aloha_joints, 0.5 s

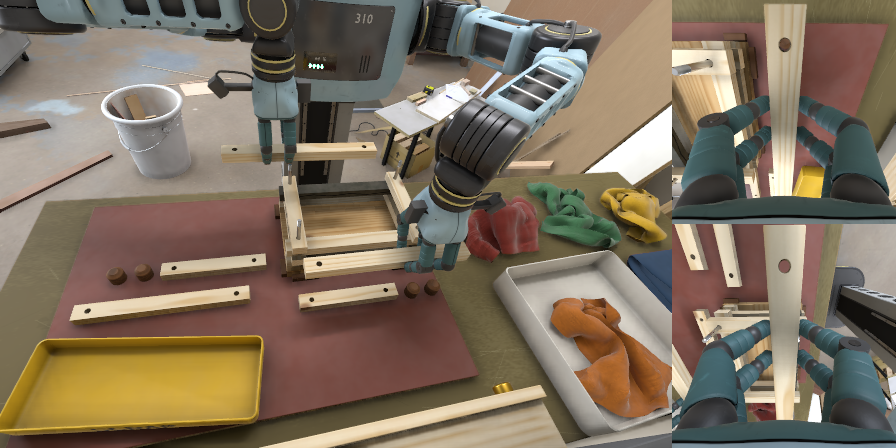R joints 108 53 -88 132 -71 94 79, 333 -142 204, 0 1 -100, -100 -2 0, 20, tips 18 -17 131, 19 19 131, -19 19 131, -19 -18 131. L joints 100 19 -99 75 -78 88 56, 534 66 148, -1 0 -100, 100 2 -1, 21, tips 19 19 130, 19 -18 130, -19 -18 131, -19 19 130. Torso joints 662. Base. Camera 790 -162 551, -62 20 -76, 17 98 12
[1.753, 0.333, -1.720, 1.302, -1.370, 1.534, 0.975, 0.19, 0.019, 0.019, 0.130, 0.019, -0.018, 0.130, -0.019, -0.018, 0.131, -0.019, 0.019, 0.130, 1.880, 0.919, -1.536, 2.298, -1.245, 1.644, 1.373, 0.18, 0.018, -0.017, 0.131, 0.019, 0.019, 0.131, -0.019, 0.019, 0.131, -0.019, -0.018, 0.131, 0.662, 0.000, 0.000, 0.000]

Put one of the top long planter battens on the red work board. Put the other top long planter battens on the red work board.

[1.562, 0.171, -1.777, 0.875, -1.443, 1.403, 0.718, 0.05, 0.019, 0.007, 0.126, 0.019, 0.001, 0.123, -0.019, 0.001, 0.123, -0.019, 0.001, 0.123, 1.797, 1.391, -1.652, 2.258, -1.452, 1.650, 0.848, 0.05, 0.018, -0.003, 0.125, 0.019, -0.002, 0.122, -0.019, -0.002, 0.122, -0.019, 0.002, 0.122, 0.662, 0.000, 0.000, 0.000]
